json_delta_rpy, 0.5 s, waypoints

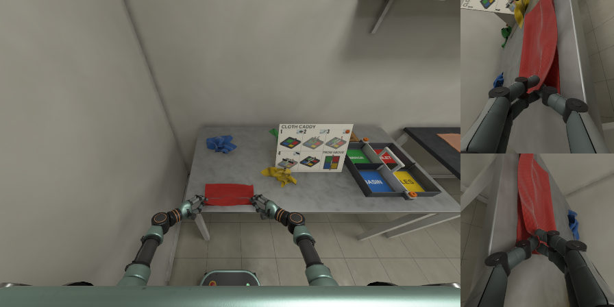R 482 -121 832, 62 67 -40, 55 0 84, 0, tips 0 -7 146, 12 4 147, -12 6 147. L 482 138 830, 63 -67 -40, -54 -1 -84, 0, tips 0 5 146, 12 -5 148, -12 -2 146. Base. Head 0 49. Camera 131 0 1610, 66 0 -75, 0 -100 0

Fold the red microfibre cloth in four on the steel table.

{"right": {"position": {"x": -1.0, "y": 0.1, "z": 2.8}, "rotation": {"roll": -0.1, "pitch": 1.7, "yaw": 0.0}, "grip": 0.14, "thumb": {"thumb_x": 0.0, "thumb_y": -11.8, "thumb_z": -1.2}, "index": {"index_x": 0.0, "index_y": 12.6, "index_z": -0.3}, "middle": {"middle_x": 0.0, "middle_y": 11.6, "middle_z": -0.1}}, "left": {"position": {"x": -1.0, "y": 0.1, "z": 3.4}, "rotation": {"roll": 0.5, "pitch": 1.7, "yaw": 0.0}, "grip": 0.17, "thumb": {"thumb_x": 0.0, "thumb_y": 13.8, "thumb_z": -0.7}, "index": {"index_x": 0.0, "index_y": -13.1, "index_z": -1.6}, "middle": {"middle_x": 0.0, "middle_y": -16.3, "middle_z": 0.1}}, "base": {"forward": -0.1, "left": -0.2, "turn_left": 0.0}}
